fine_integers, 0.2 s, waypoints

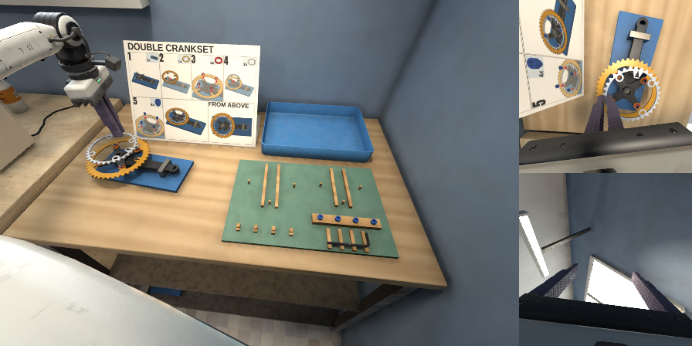R 385 -15 1883, 63 71 32, 44 2 -90, 128. L 476 619 954, 0 0 -100, -88 -48 0, 8. Base. Head 22 48. Camera 143 30 1359, 62 26 -74, 38 -92 0
38479,-1493,188287,-12680,2612,-9047,12800,47635,61929,95378,-26974,16089,-36,827,0,0,0,3915,8362

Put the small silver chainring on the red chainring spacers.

38463,-1488,188294,-12678,2609,-9047,12800,47630,61934,95195,-26997,16063,-34,0,-5,1,4,3911,8359
